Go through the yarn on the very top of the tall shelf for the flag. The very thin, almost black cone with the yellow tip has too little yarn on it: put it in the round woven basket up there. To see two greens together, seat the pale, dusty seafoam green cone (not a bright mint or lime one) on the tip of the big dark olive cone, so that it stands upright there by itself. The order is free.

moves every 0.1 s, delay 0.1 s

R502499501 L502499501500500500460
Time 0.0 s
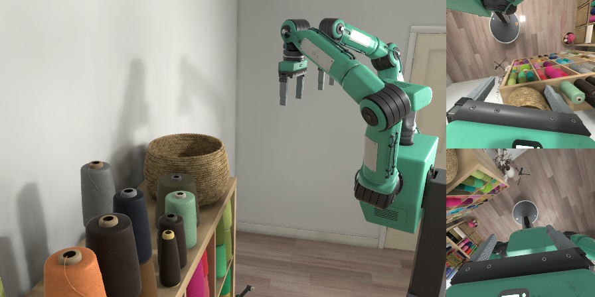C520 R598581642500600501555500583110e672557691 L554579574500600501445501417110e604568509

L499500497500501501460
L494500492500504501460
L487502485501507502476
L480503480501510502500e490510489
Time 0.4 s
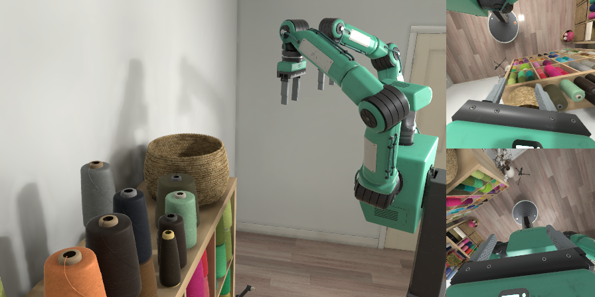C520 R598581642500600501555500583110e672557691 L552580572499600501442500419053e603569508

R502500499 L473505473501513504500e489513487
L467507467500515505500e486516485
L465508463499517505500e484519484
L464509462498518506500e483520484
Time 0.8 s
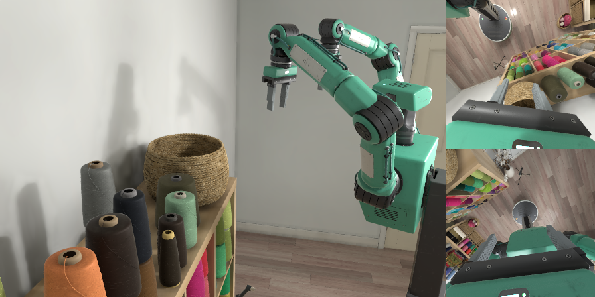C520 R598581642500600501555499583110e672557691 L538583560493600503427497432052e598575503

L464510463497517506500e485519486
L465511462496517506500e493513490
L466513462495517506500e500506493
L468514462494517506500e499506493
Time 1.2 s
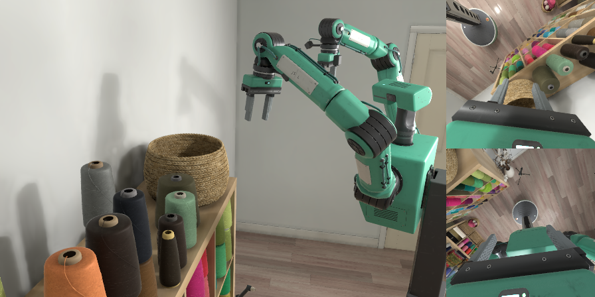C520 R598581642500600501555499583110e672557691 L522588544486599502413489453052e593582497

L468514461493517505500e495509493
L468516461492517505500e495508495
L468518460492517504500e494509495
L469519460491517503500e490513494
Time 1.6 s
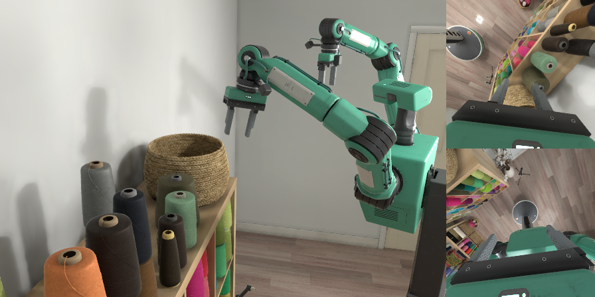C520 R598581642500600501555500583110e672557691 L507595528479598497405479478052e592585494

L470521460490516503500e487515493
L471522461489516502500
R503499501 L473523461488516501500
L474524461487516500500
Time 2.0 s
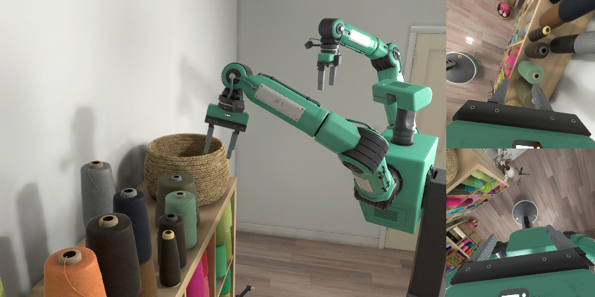C520 R598581642500600501555499583110e672557691 L493605511475596488403475505052e587591491

L474525461487516499500
L475526460487515498500
L476526461487515496500
L477527462486515495500
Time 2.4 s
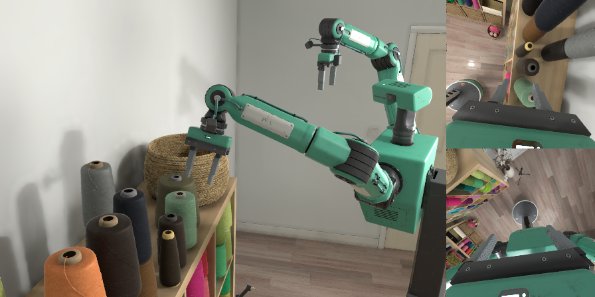C520 R598581642500600501555499583110e672557691 L481616494473593477407481531052e582598489

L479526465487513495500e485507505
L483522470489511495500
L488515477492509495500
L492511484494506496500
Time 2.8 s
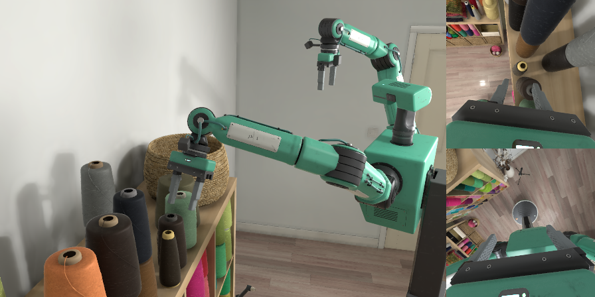C520 R598581642500600501555499584110e672557691 L471627480476591466413495550052e576601491

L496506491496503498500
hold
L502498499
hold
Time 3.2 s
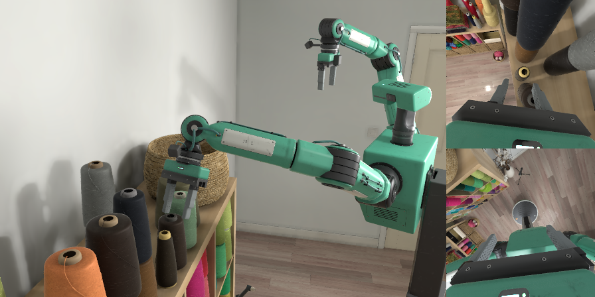C520 R598581642500600501555499583110e672557691 L469630476477590463415500553052e573603492

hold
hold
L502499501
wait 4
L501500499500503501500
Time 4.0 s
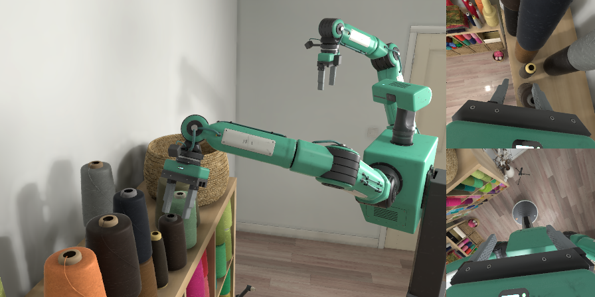C520 R598581642500600501555499583110e672557691 L469630476477590463415500553052e573603492

L498502498499506501500
L495505496498508502500
L492507494497510503500
L488511492496514503500
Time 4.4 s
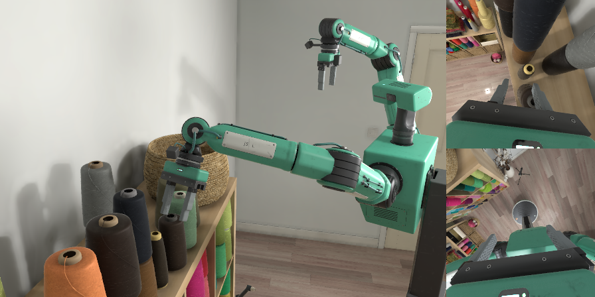C520 R598581642500600501555499583110e672557691 L467631475473589463419500559052e573604490

L485515490496515503500
L485518489496514504500
L486519490497512504500
L489518492498509503500
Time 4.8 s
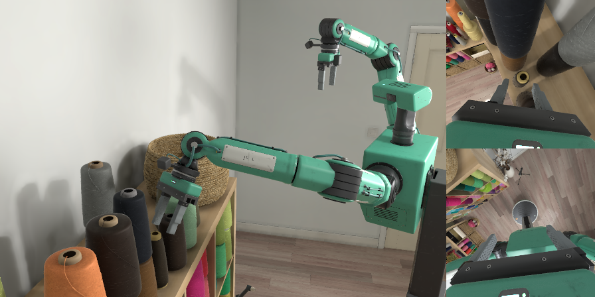C520 R598581642500600501555499583110e672557691 L461638471461585465433500574052e573611486

L492516493498506502500
L496512496
L499507499
hold
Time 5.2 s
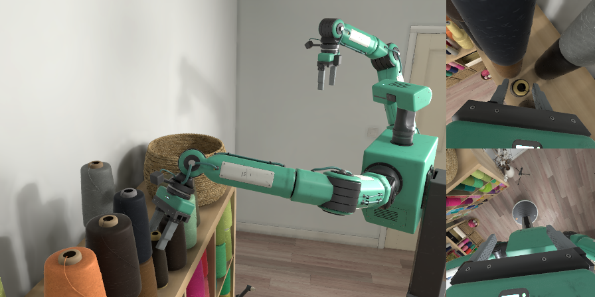C520 R598581642500600501555499583110e672557691 L456645468456583467440500580052e572617484

hold
hold
L503499500
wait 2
L504498501
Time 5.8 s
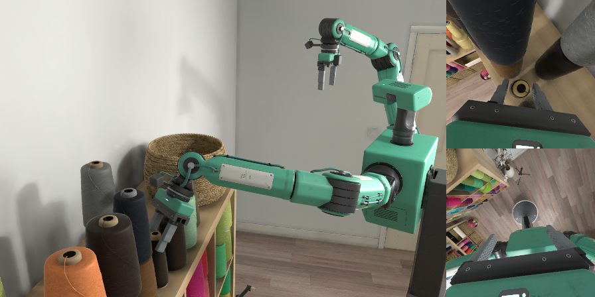C520 R598581642500600501555499583110e672557691 L455646468456583467440500580052e572618484

L505497501
hold
hold
hold
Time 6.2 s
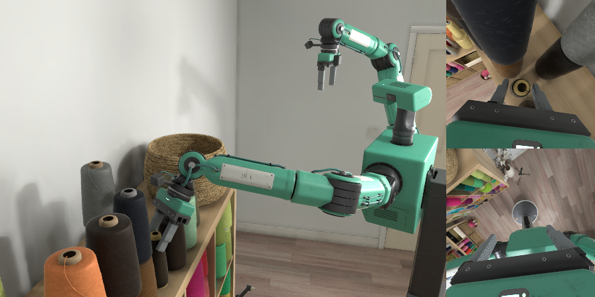C520 R598581642500600501555499583110e672557691 L456646468456583467440500580052e573618484

L503499500500500500496
hold
L503498501500500500496
L502498501
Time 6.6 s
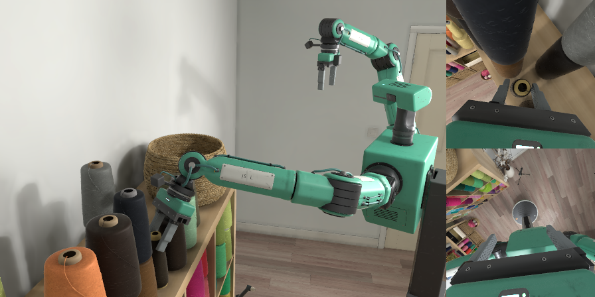C520 R598581642500600501555499583110e672557691 L456646468456583467440500580044e573618484

L502498501500500500496
hold
L503498500500500501496
hold
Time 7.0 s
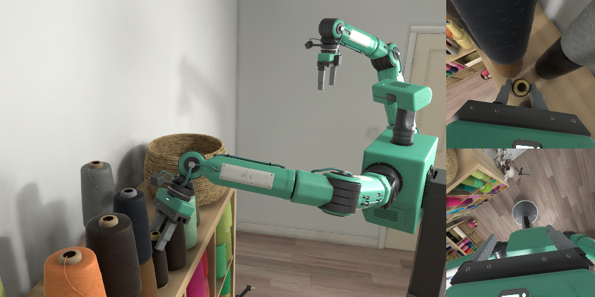C520 R598581642500600501555499583110e672557691 L456646468456583467440500580038e572617484

L503499500500500500496
hold
L503499501500500500496
hold
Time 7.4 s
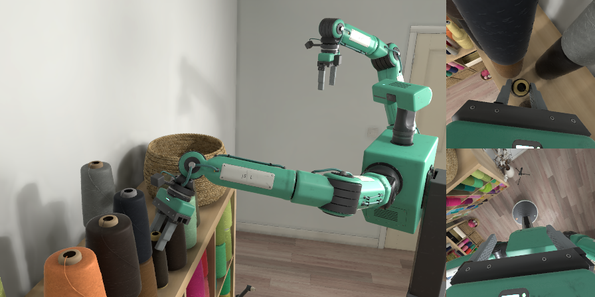C520 R598581642500600501555499583110e672557691 L456646468456583467440500580038e572618484

hold
L504493500
L506487499
L508478498
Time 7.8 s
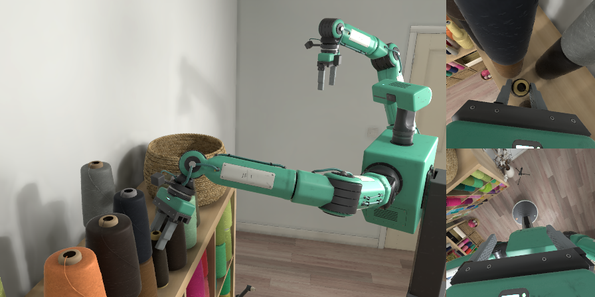C520 R598581642500600501555499583110e672557691 L456645468456583467440500580038e573618484

L511473497e503487504
L512471497e504486504
L512472497e503488504
L510477497
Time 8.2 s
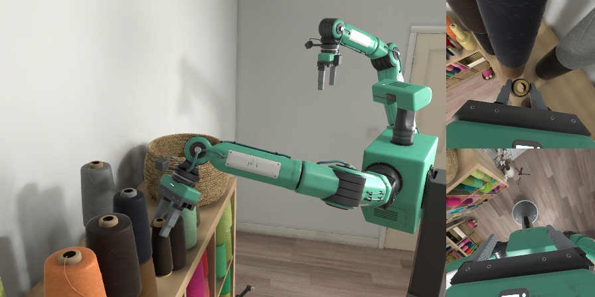C520 R598581642500600501555499584110e672557692 L460634466455583467440500580038e575613484

L507483498
L504491499
hold
hold
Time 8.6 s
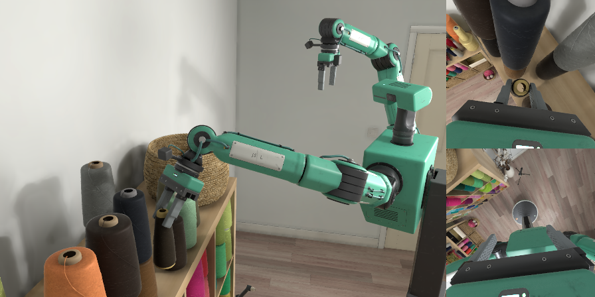C520 R598581642500600501555499583110e672557691 L462629465456583467440500580038e576610485

L503498501
hold
hold
L503498501
L503498501
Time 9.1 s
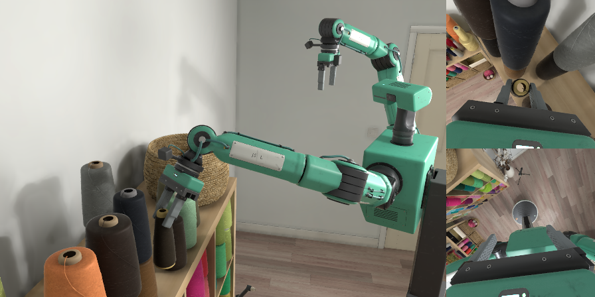C520 R598581642500600501555499584110e672557691 L462629465456583467440500580038e576610485

hold
hold
L506491501500501500500
L509483501
L512473503500502500500
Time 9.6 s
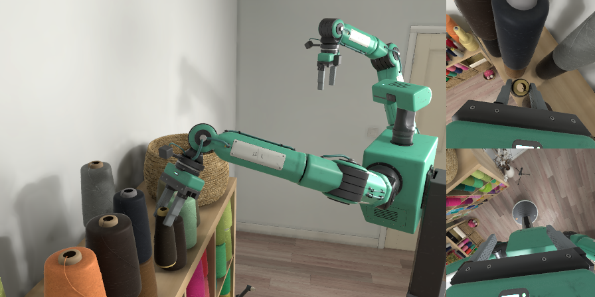C520 R598581642500600501555499583110e672557691 L462627465455583467441500581038e576610485

L514466506500503500500
L516459511500503500500
L516454517500504501500
L514454525500505500500
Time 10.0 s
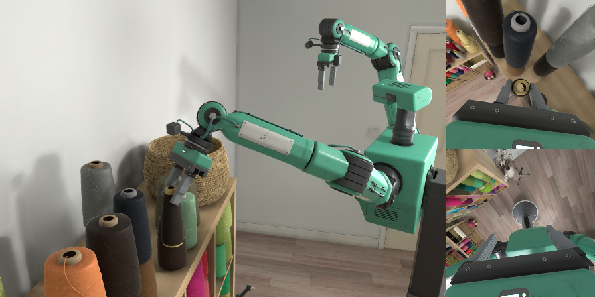C520 R598581642500600501555499583110e672557692 L468612468454583469444500583038e578604487

L511458532500505500500
L508463539500505500500
L506468544500505500500e500478518
L503474548500505500500e499479519
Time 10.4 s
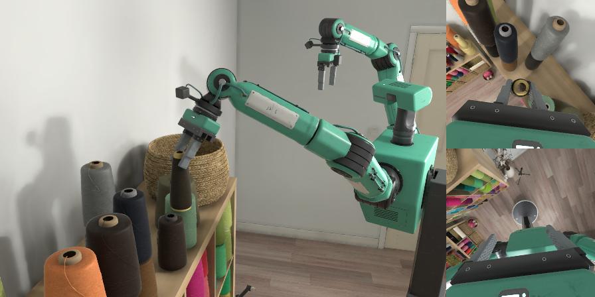C520 R598581642500600501555499583110e672557691 L471596482452583473451500587038e580595493

L502478551500505501500e497481519
L501483553500505500500
L500485554500505500500
L499488554500505501500
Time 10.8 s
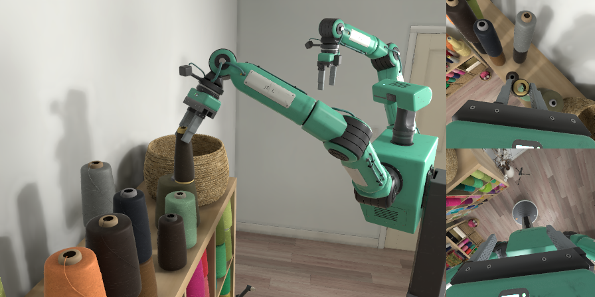C520 R598581642500600501555499583110e672557691 L471587504450583476457500590038e580586501

L498490556500505501500
L498492555500505500500
L498494556500505500500
L498496556500505501500
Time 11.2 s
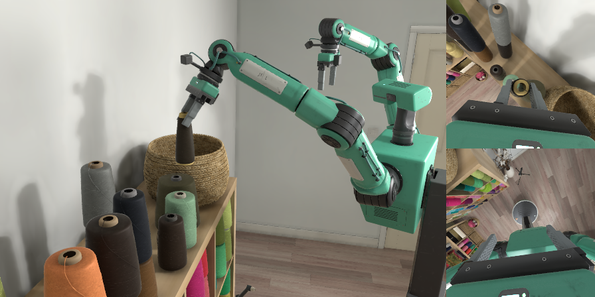C520 R598581642500600501555499583110e672557691 L470584527448583479463501593038e577581510

L498498556500505501500e486496521
L498500556501505500500e481502520
L497503555501505500500e480503520
L496507554500505500500e480504521
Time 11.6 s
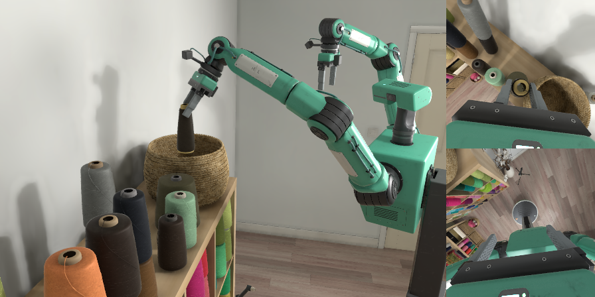C520 R598581642500600501555499583110e672557691 L469584551447583483470500595038e572579518

L496511554500505501500e480505521
L496516552500505501500e482506520
L497521549500505500500e480510517
L497527544500506500500e481511513
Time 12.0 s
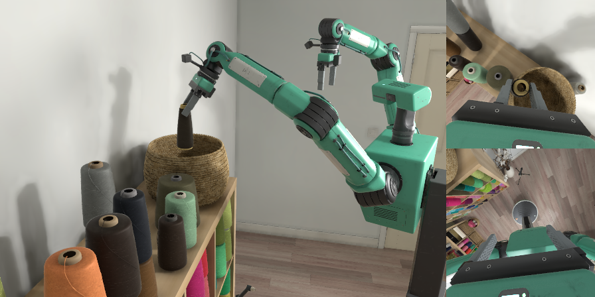C520 R598581642500600501555499583110e672557691 L466590573445582486477500597038e565580527

L496534540501505500500
L496539535501505500500
L497543530500505499500
L498546524500505499500
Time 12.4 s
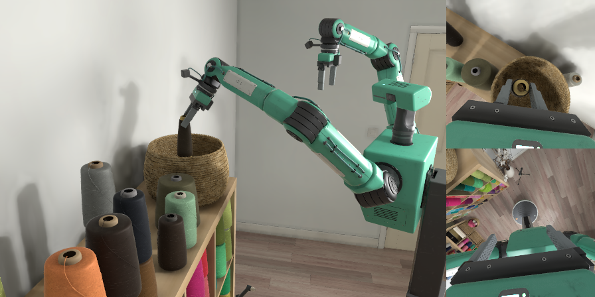C520 R598581642500600501555499584110e672557691 L464605590444583491484500599038e558584531

L498549520
L498550516501503500500
L499549513
L500544509
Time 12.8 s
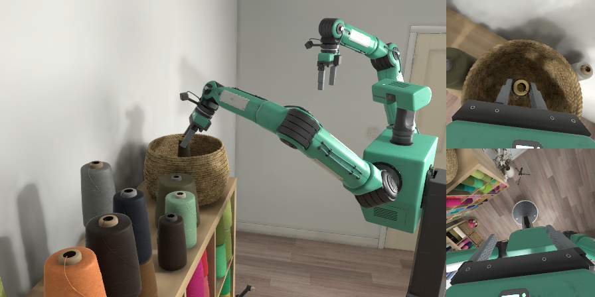C520 R598581642500600501555499583110e672557691 L462627598445583494489500599038e554589531

L500538506
L501529504
L502521503
L503511502
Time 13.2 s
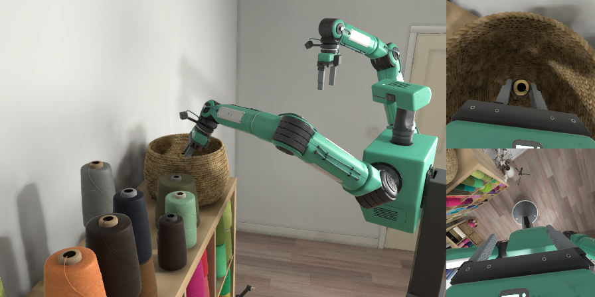C520 R598581642500600501555499584110e672557691 L461642601445583494489500599038e550594531

L503505501
L502505500
L501505500500500498500
hold
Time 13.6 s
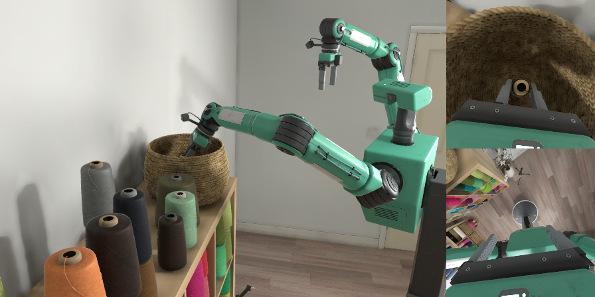C520 R599581642500600501555500584110e672557691 L461643601444582494489500599038e550594531

hold
L502502500500500499522
L502499499
hold
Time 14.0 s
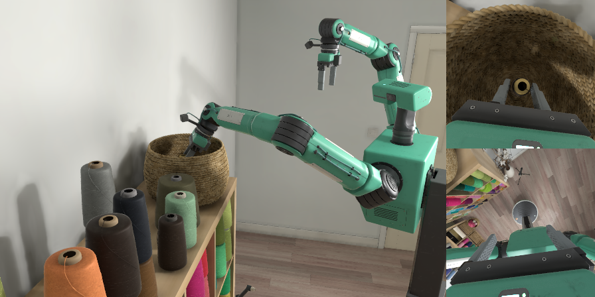C520 R598581642500600501555499583110e672557691 L461644601445583494489500599057e550594532

L502495500
hold
hold
L503498501
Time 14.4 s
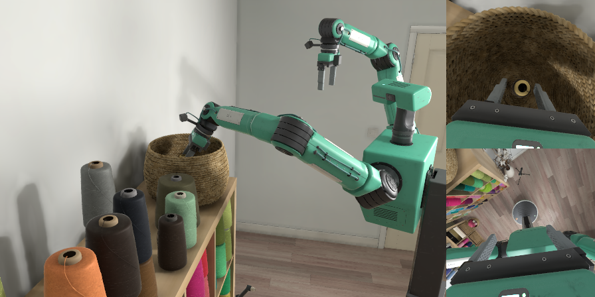C520 R598581642500600501555499584110e672557691 L461643601445583494489500599060e550594531

hold
hold
hold
hold
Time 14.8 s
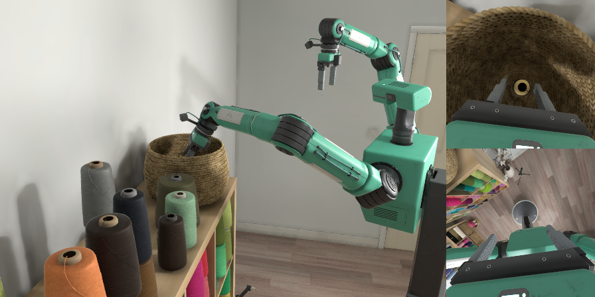C520 R598581642500600501555499583110e672557691 L461643601445583494489500599060e550594531

hold
hold
L503491500500500500535
L503483499
L504474495500501501500
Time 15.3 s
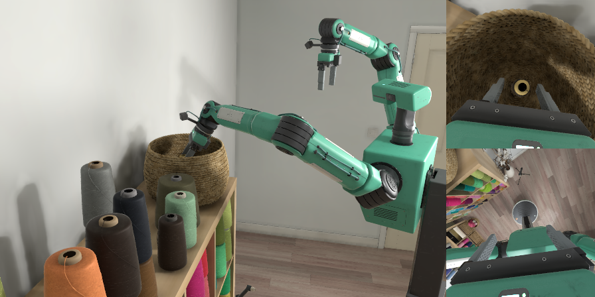C520 R598581642500600501555499583110e672557691 L461641601445583494489500599081e550594531

L505467489500501502500
L506460480500501503500
L508457472499501504500
L509460464499501505500
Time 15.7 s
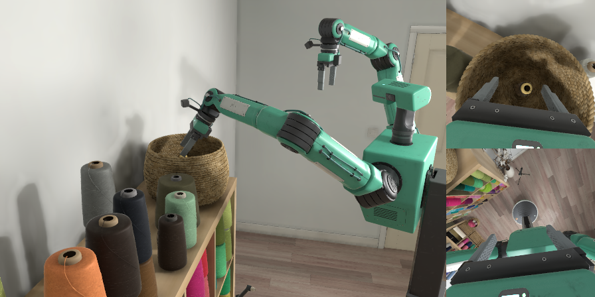C520 R598581642500600501555500583110e672557691 L462627594443582495491500600095e554591528

L510466459499502505500
L510475454499502505500
L510482450500502506500
L511491448500501506500e514526456
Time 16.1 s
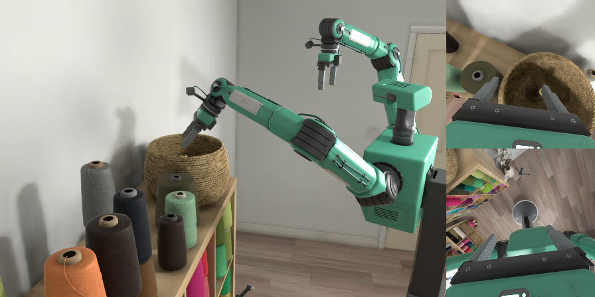C520 R598581642500600501555500583110e672557691 L466614576436577496494500600095e561592514

L512498447499501505500
L511504447499502505500
L511507448499502505500
L511510448500501505500
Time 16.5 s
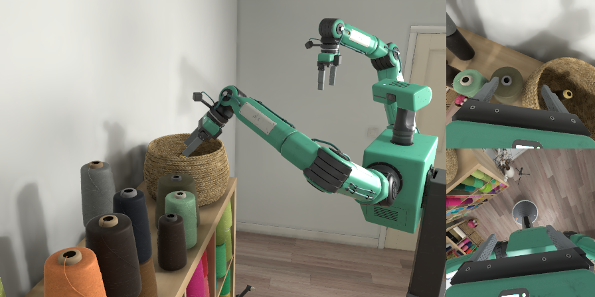C520 R598581642500600501555499583110e672557691 L469615553430572498497500600095e567606494

L511512449500501505500
L511515449499502505500
L510516451499502506500
L508515457499501505500
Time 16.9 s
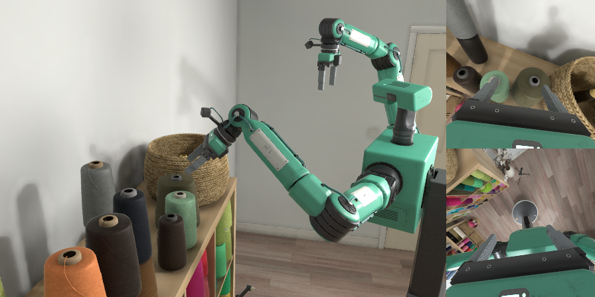C520 R598581642500600501555500584110e672557691 L473621531425566500500500600095e570633480

L507512464500500504500e491561506
L507508473500500502500e495541506
L507505481499500502500e499529504
L505501489
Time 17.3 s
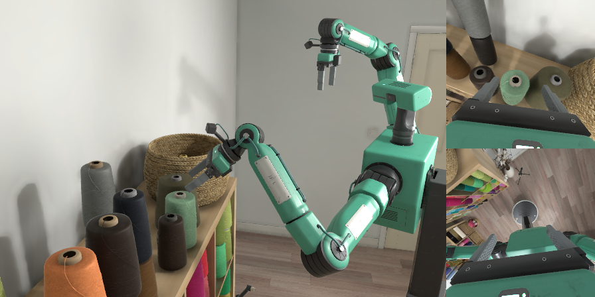C520 R598581642500600501555499583110e672557692 L474626517422562501501499600095e567660481

hold
hold
L502499500
L501500501
